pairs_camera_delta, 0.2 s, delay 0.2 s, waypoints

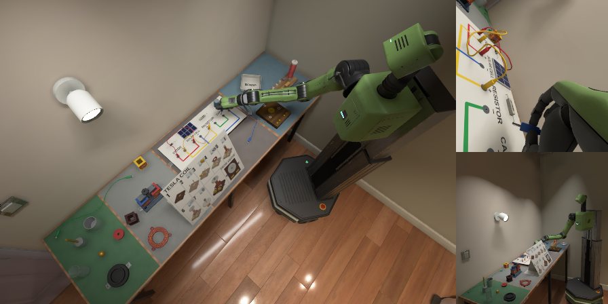R -42 -261 1403, -44 9 89, -89 2 -45, 1, tips 18 35 106, 21 56 108, 6 45 63, -10 43 55. Base. Camera 1238, 1 -44 -90

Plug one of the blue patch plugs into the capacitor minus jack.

position x=+15 y=-11 z=+11 rotation rx=+15.3 ry=-3.4 rz=-8.0 grip=+1 thumb thumb_x=+2 thumb_y=+8 thumb_z=-4 index index_x=+0 index_y=-9 index_z=-5 middle middle_x=+0 middle_y=-1 middle_z=+1 ring ring_x=+0 ring_y=+0 ring_z=+0 | base forward=+0 left=+0 turn_left=+0.0
